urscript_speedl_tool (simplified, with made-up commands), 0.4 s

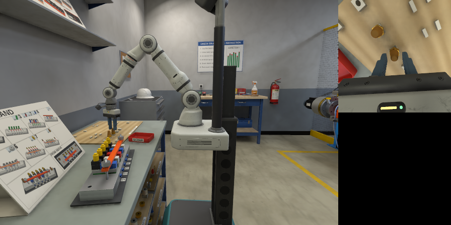R -364 290 1099, 0 100 0, -84 0 54, 34. Base. Camera 347, 0 18 98, 100 2 0

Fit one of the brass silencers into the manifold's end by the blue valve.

speedl(in_tool([0.000, 0.000, 0.054, 0.00, 0.00, 0.01]), a=5)
rq_move(177)
set_base([0.000, 0.000, 0.000])
